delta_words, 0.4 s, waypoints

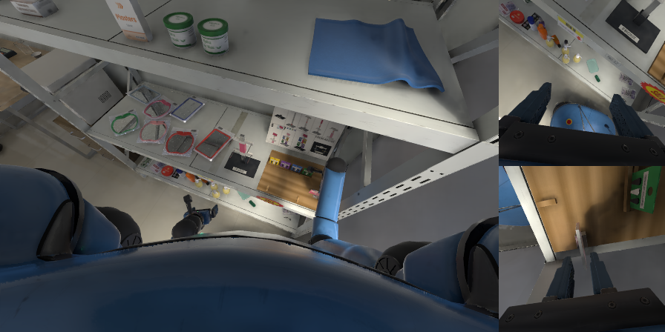R 373 805 307, 12 99 -5, 35 0 94, 28. L -202 760 190, 2 85 53, 99 -8 9, 94. Base. Camera 1709, 0 88 48, 100 0 0

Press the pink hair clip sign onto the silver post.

R right 1 down 19 tipaway 0 B500500500
